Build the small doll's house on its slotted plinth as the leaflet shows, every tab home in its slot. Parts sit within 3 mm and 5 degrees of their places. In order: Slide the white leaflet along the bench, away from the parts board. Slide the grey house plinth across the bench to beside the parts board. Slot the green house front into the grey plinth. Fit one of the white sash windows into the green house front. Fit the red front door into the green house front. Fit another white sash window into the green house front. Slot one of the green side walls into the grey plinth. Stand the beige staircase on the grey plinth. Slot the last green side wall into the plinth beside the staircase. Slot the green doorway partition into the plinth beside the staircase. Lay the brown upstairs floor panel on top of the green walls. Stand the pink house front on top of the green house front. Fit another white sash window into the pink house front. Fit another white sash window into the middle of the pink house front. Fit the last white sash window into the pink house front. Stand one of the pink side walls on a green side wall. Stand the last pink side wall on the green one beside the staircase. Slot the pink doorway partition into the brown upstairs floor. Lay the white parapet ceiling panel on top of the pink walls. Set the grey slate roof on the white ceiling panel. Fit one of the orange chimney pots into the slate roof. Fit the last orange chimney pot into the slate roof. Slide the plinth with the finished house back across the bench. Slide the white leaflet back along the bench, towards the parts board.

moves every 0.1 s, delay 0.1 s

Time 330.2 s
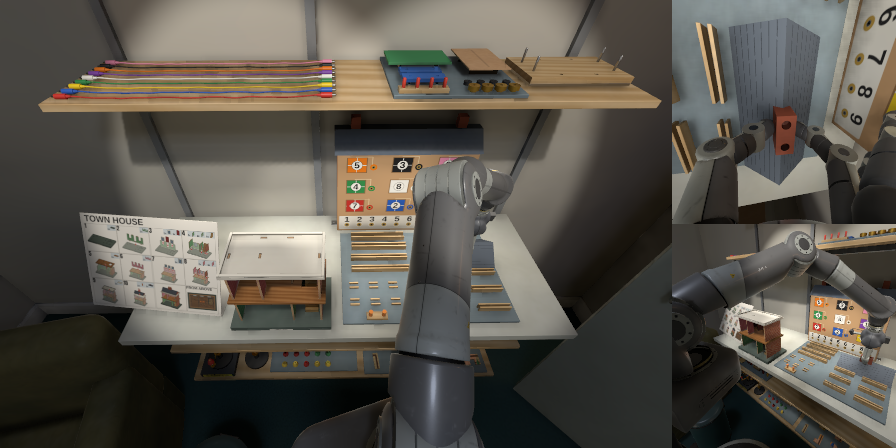C544 R610702441499598520500480598021t500475676i530625657m500519679r470623659e551588363

Rt500523490i500493506m500466482r500491507
Ri500492506m500465482r500491507
Ri500492506r500494505
Ri500492506r500497502
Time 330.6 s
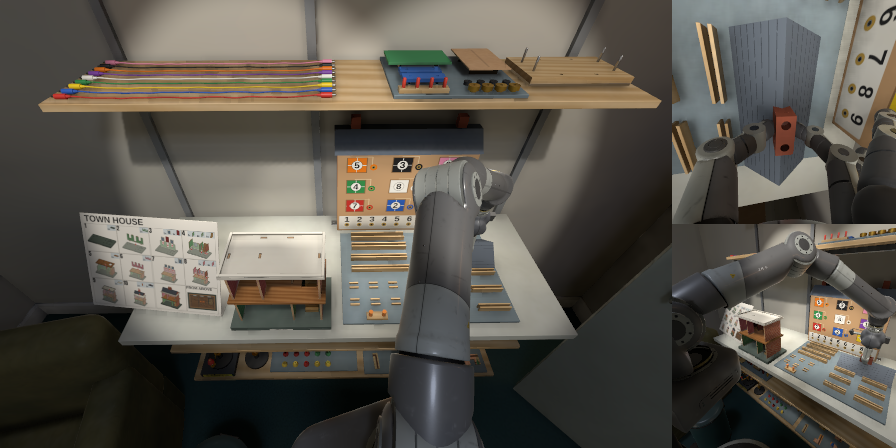C544 R610702441499598520500480598018t500477675i530616665m500518678r470611669e551588363

Ri500492505
Ri500492505r500498501
R500496500t500523491r500497502
R499491499i500493504r500497502
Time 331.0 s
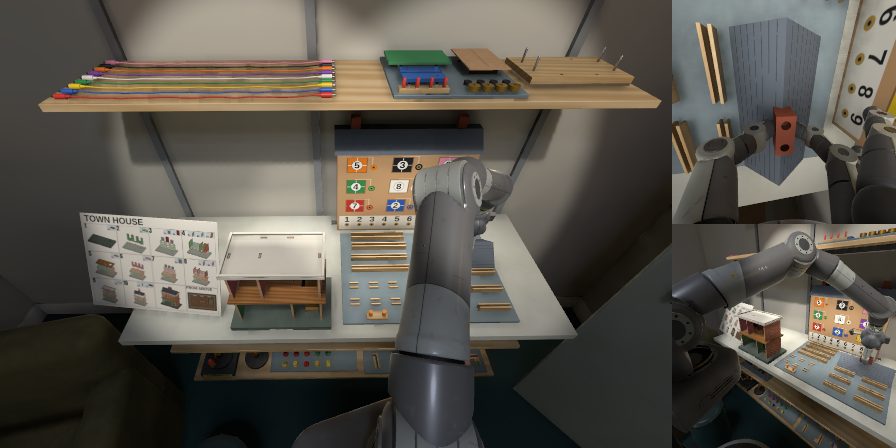C544 R610702441499598520500480598018t500477675i530606671m500518678r470608670e551588363

R493478495501499500500r500497502
R486465491502499500500
R481455488503500500500i500497501e478461484
R478454486503500500500e476460481
